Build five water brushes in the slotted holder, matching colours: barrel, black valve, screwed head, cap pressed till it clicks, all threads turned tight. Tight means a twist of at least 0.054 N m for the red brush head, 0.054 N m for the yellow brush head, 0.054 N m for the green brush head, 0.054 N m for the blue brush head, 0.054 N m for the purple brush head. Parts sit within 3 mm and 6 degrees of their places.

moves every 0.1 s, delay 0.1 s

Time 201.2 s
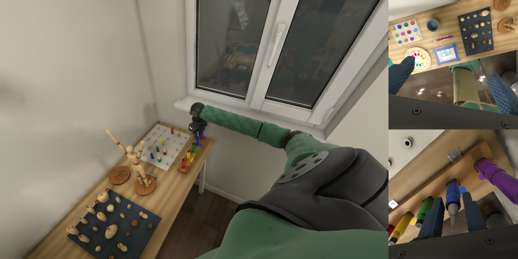C544 R504693429500600500560500580029e610626360 L362529281500600500580500560110e330497160 E463543

R501498499500454500500
R500498499500468500489
R501498499500493500500
R500498499500517500500
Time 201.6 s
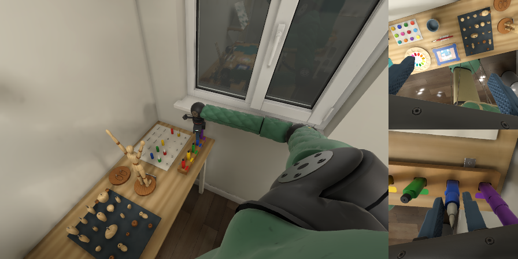C544 R504693430500600500507500600029e611622362 L362529281500600500580500560110e330497160 E463543

R500499498500538500500
R500499499500552500500
R500499499500557500497
R499500499500558500500
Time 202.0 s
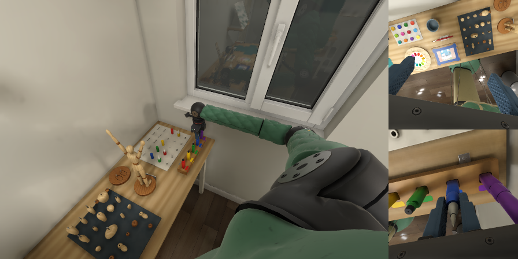C544 R504693430500600500559500581020e609628359 L362529281500600500580500560110e330497160 E463543

R500500499500559500500
R500499499500559500500
R500499498500559500500
R500499498500559500500
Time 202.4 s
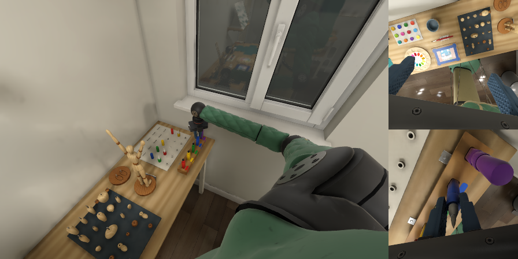C544 R504693430500600499599500511020e606637353 L362529281500600500580500560110e330497160 E463543

R500499499500559500500
R500499499500558500500
R499499499501559500500e477528485
R499499499501559500500
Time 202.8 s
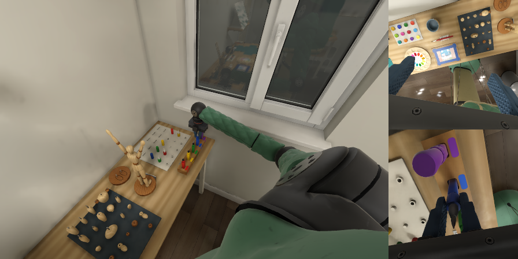C544 R504693430500600499575500433020e599648346 L362529281500600500580500560110e330497160 E463543

R500499499500558500507
R499499499500559500500
R500499499500559499500
R500499499501558499500e463527481
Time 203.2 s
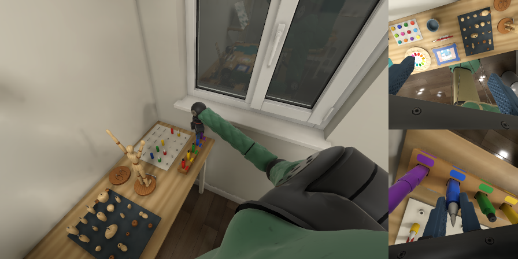C544 R504693430499600499501499400021e588661337 L361529281500600500580500560110e330497161 E463543

R500499499501547499500
R500499499500534500500
R500499499500519500500
hold
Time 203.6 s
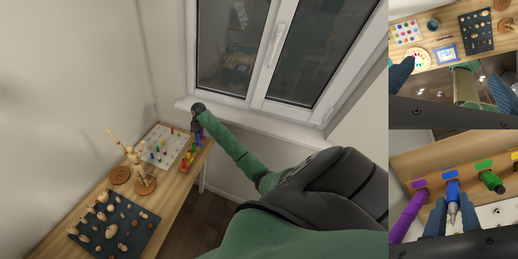C544 R505693430499600500445500417021e579668331 L362529281500600500580500560110e330497161 E463543

R501499500500501500500
hold
R501499500500500500512
hold
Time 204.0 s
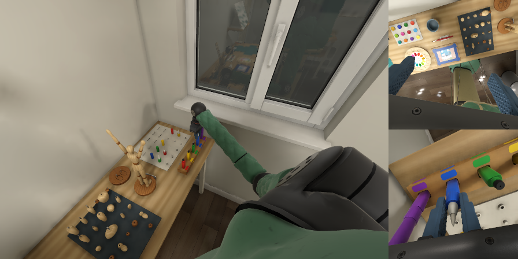C544 R504693430500600500443500418020e579668332 L362529281500600500580500560110e330497161 E463543

hold
hold
R501498499
R501492499
R500484500
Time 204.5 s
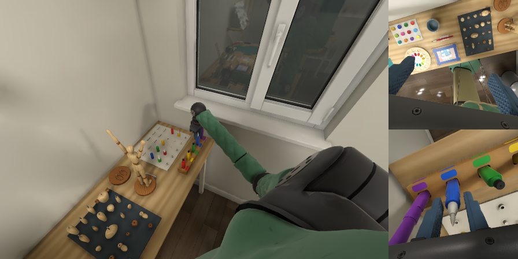C544 R504693430500600500443500418032e579668331 L362529281500600500580500560110e330497161 E463543

R498470502500496500500e498491516
R495458504500488500500e500484525
R488449511500471500500e501473540
R480448518500456500500e499464550
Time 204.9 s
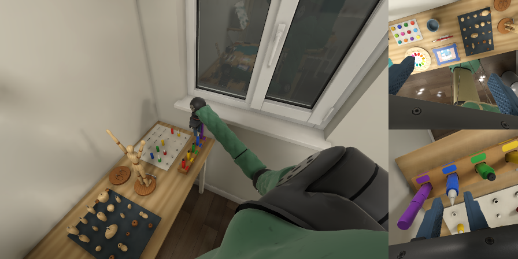C544 R503680431500600500453500412032e580662341 L362529281500600500580500560110e330497161 E463543

R476449522500448500500e497458554
R475449521499446501500e494456552
R476457517499446501500
R476465512500445501500e495459539
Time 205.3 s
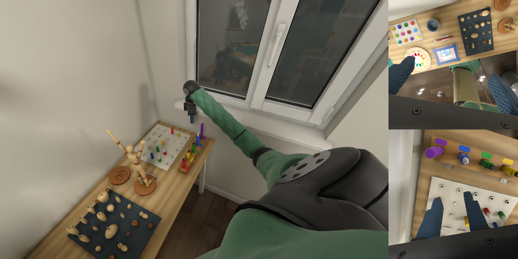C544 R493660439500600500523500403032e580644360 L362529281500600500580500560110e330497160 E463543

R476479505500444501500e509448540
R477489500500445501500e519437541
R480499496500445501500e511451531
R481504493500446501500e495475518
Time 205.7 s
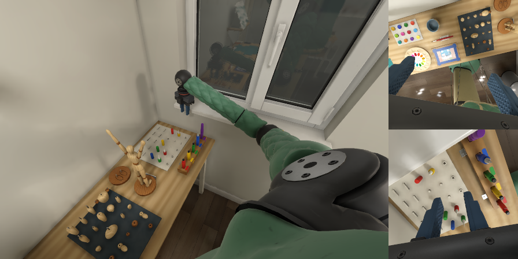C544 R483653442500600500586500448032e587623374 L362529281500600500580500560110e330497160 E463543

R478507492500446501500e486490511
R478505493500445501500e483492510
R478505492500445500500e482493510
R478505492500446500500e482493510
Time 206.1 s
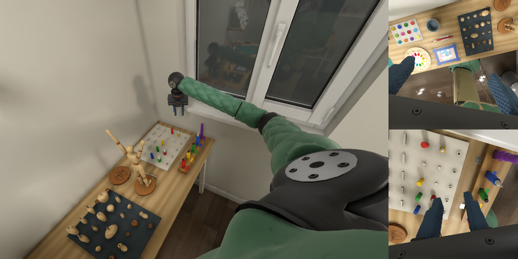C544 R474656439500600500597500524032e583618378 L362529281500600500580500560110e330497160 E463543

R478506491500446500500
R478507490500444501500
R480514487500445501500
R481524483500446500500
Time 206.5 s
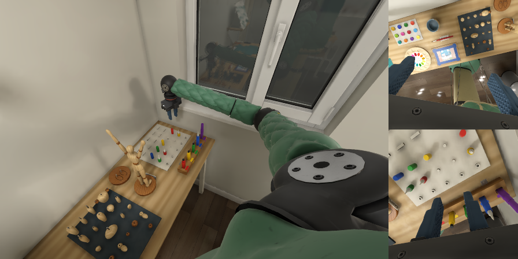C544 R465659435500600500553500585032e579616381 L362529281500600500580500560110e330497160 E463543

R482537477500447500500
R483547472500448500500
R486552469500451500500
R486551469500453501500e486519492
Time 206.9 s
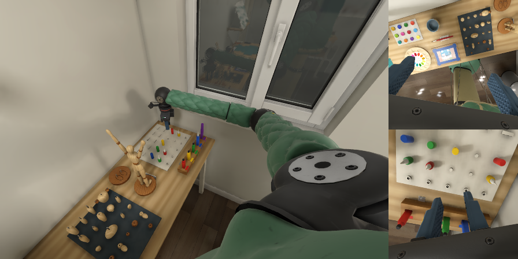C544 R457675426500600500481500598032e575619380 L362529281500600500580500560110e330497160 E463543

R487548471500457501500
R489543474500463500500
R492530482500473500500
R495518488500483501500
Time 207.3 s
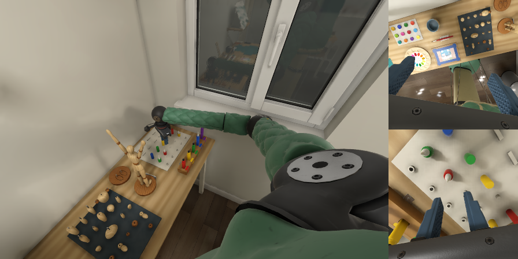C544 R452695415500600500431501573032e572625377 L362529281500600500580500560110e330497160 E463543

R499507495500492501500
hold
R501499500
R501499500500500500500
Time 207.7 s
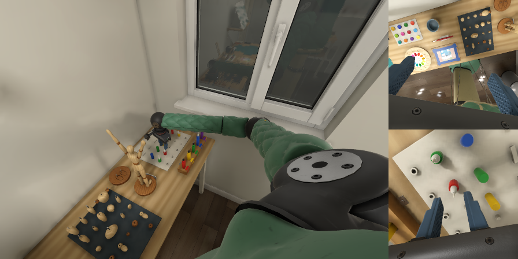C544 R451698413500600500424500565032e572626377 L362529281500600500580500560110e330497160 E463543

hold
R501500499
R501505500
R501513500
R501526500
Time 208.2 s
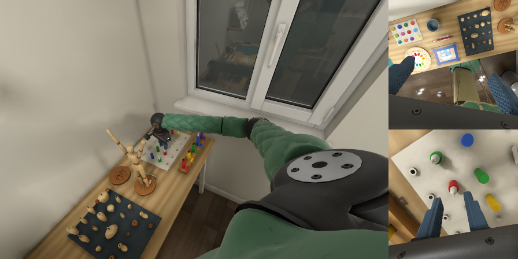C544 R451701414500600500424500565032e571627377 L362529281500600500580500560110e330497160 E463543

R501535500
R501532500
R501520500501500500500
R501510499
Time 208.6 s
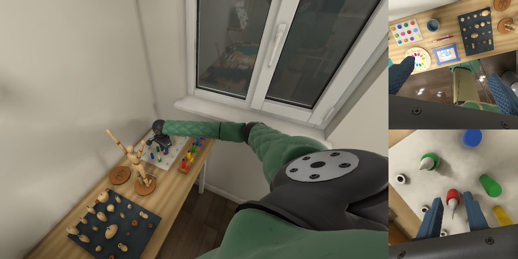C544 R451713414500600500424500565032e569631374 L362529281500600500580500560110e330497160 E463543

R501505499
hold
hold
R501499499500500500468
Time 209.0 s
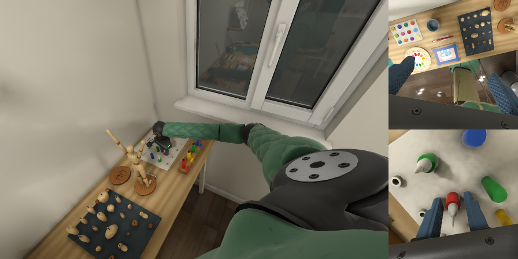C544 R451715414500600500424500565032e569631374 L362529281500600500580500560110e330497160 E463543

hold
hold
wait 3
R501493500
R502486499500499500500
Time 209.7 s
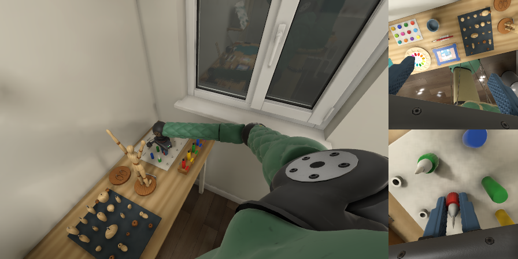C544 R451715413500600500424500565019e569631374 L362529281500600500580500560110e330497160 E463543

R506476495500493500500
R513470489500484500500
R524468481500470500500
R533468472500457500500
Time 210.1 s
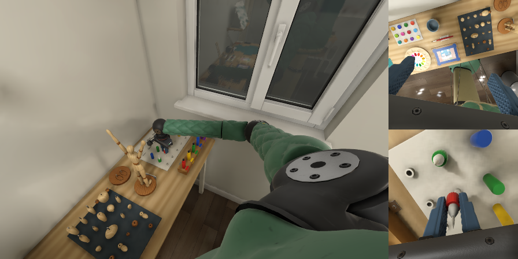C544 R454705411500600501415500552019e576625376 L362529281500600500580500560110e331497160 E463543

R538468467499450500500
R538469467499449500500
R538470467499449500500
R537471467499451500500
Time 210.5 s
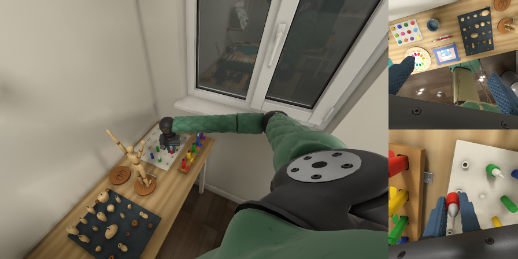C544 R469693398500600501401500486019e594613377 L362529281500600500580500560110e330497160 E463543

R535472469499454500500
R529476474499461500500
R521482481499471499500
R513489488500482499500
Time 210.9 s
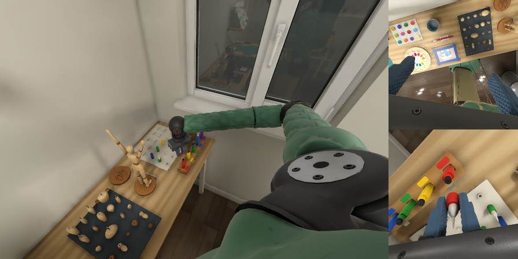C544 R482682387499600500427500431019e606602376 L362529281500600500580500560110e330497160 E463543

R506495494500491500500
R503497498
hold
hold
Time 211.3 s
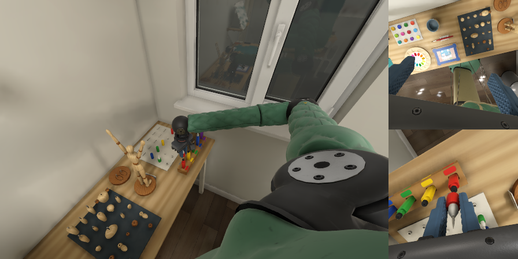C544 R484681385500600500436500423019e608600376 L361529281500600500580500560110e330497161 E463543

R499507499
R499514500
R499519500
R500516500
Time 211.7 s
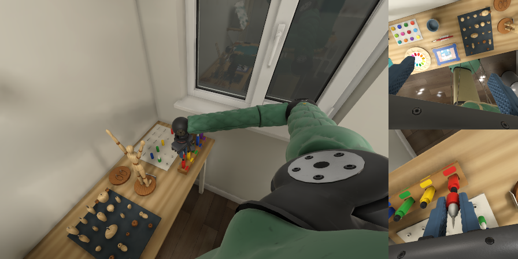C544 R483685385500600500436500423019e607603376 L362529281500600500580500560110e330497160 E463543

R500513499
R500508499
R501504499
R501501499
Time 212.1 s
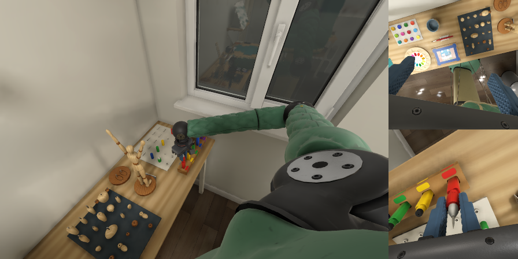C544 R483690385500600500436500424019e606604375 L362529281500600500580500560110e330497160 E463543

hold
hold
R500499499
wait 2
R500500500
R500502500
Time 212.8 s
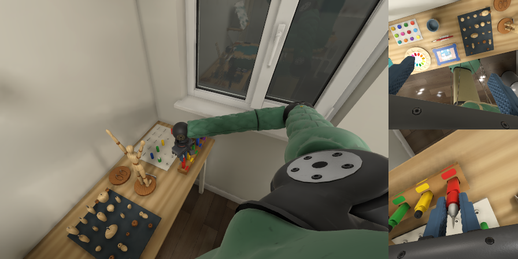C544 R483690385500600500436500423019e606605375 L362529281500600500580500560110e330497160 E463543

R500504500
R501504499
hold
hold
